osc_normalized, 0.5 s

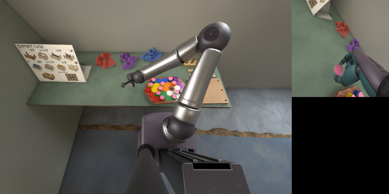R 408 272 137, -1 0 -100, 83 56 -1, 20, tips 15 22 125, 15 70 125, 7 44 66, -10 41 59, -22 40 54. Base. Camera -8 161 797, 41 0 -91, 0 -100 1

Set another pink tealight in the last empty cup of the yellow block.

[-0.004, -0.014, 0.004, 0.007, -0.001, 0.000, 0.89, 0.000, 0.000, 0.000, 0.000, 0.000, 0.000, 0.000, 0.000, 0.000, 0.000, 0.000, 0.000, 0.000, 0.000, 0.000, 0.009, -0.670, 0.011]
